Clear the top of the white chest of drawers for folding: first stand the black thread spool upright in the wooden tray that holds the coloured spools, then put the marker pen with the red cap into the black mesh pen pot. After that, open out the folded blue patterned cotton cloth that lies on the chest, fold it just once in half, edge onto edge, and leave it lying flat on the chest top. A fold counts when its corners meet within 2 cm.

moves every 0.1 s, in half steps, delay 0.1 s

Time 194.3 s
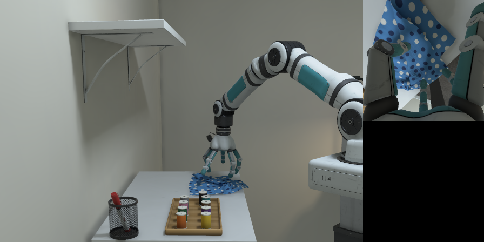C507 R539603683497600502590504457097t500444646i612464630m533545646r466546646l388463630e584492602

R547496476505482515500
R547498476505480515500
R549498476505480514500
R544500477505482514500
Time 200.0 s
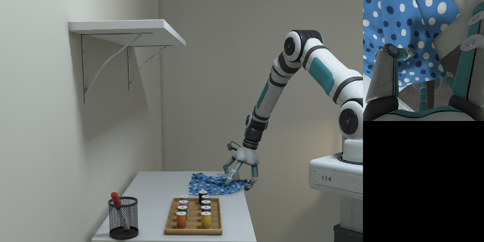C507 R555614676473596504593528475067t500459646i612463629m525534647r475534646l388463630e597484602

R507488504501514496500t500511497i494502505m494491497r506491497l506502505
R508488502500514498500i494502505m496494499r505494499l506502505
R508490502500514498500t500505499i494502505m497495499r504495499l506502505
R506490501502512499500t500492504i508498493m503504503r497504503l492498493
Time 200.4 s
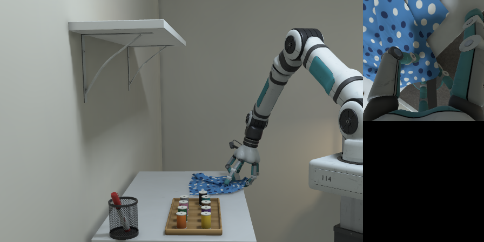C507 R557612677475597507591526467040t500473642i605466636m517524643r483523643l395466636e597483601

hold
Rl491497492
hold
hold
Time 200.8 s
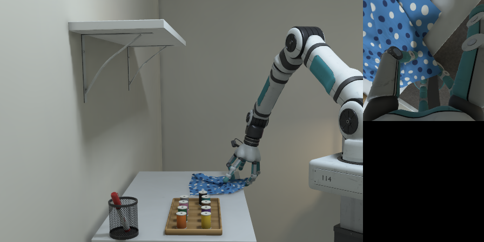C507 R558611678476597509589526462050t500466646i611464630m519527646r481526646l389464630e597482600

R499496498498498500500t500501500m499499500r500500501
R499494496496498499500t500504500m498497500r502497500l499500500
R500494498497498497500
R502496499497496497500t500504500m498497500r503496500
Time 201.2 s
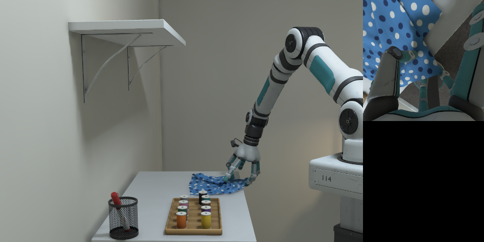C507 R558610678477597508589525463050t500467646i613464629m519526646r480527647l388463629e597482601

R504498499499494498500t500504500m497497500r503497500
R504498499499494496500t500504500m497497500r503497500
R504496499499496496500t500504500m497497500r503496500
R502496500499496498500t500504500m498496500r503496500
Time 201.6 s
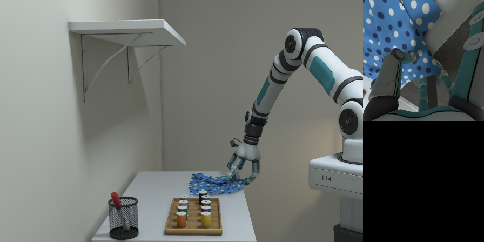C507 R559610678479598505591522465040t500472646i613464629m516523646r484523646l387463629e597483601

R504498501499496498500t500504500m498496500r502496500
R504498499499496496500t500504500m498496500r503496500
R502498499501494496500t500504500m497496500r503496500
R502496499500494498500t500504500m497496500r503496500
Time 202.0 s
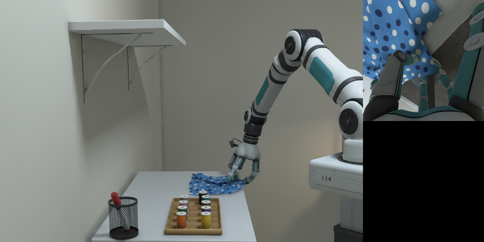C507 R560610679481598504593519468031t500477646i613464629m514519646r486519647l387463629e597483602

R504496501499496498500t500504500m497496500r503496500
R504496501499496496500t500504500m497496500r503496500
R504498499499496496500t500504500m497496500r503496500
R502496500500496498500t500504500m497496500r503496500
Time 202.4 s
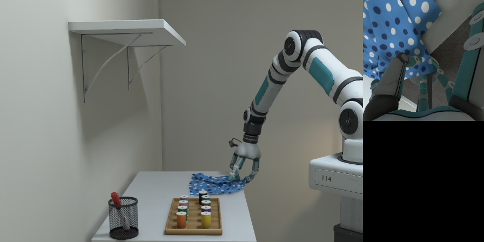C507 R560610679483599502594517471020t500482646i613464629m511515647r490514647l387463629e596484602

R502496500500494498500t500504500m497496500r503495500
R504496501t500504501m497496500r503495500
R504498499499498498500t500504501m497496500r503495500
Rt500505500m496495500r504495500
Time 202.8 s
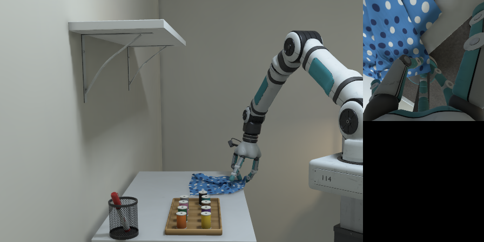C507 R561609680485599502596515475010t500486647i613464629m508510647r493510647l387463629e596485602

R500498498t500506500m496495500r505494502
Rt500506499m495494501r506494500
Rt500506500m494494500r506493498
Rt500506500m494494499
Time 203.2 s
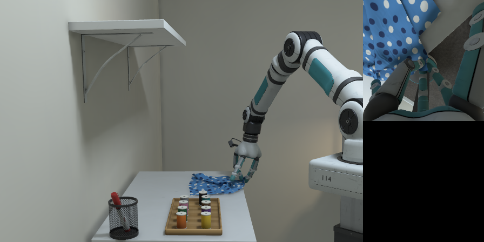C507 R561609680485599501596514475001t500492647i613464629m506507649r494506651l387463629e596485603

Rt500502498m494494497r504497498
Rt500509495i499500501m493492496r507492496l502500501
R499496498500498500500t500515491i496501504m490488492r511487492l505501504
R494480499501492502500t500520489i494502505m488486491r513485490l506502505
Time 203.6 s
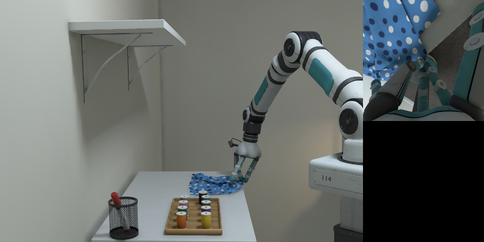C507 R561609680485599501596514475000t500490649i613464629m505504650r494504650l388464629e596485603

R488462499505488505500i494502505l506502505
R480444499505482505500i494502505m488486491l506502505
R470436495503476503500i494502505l506502505
R461436491502470499500i494502504l506502504
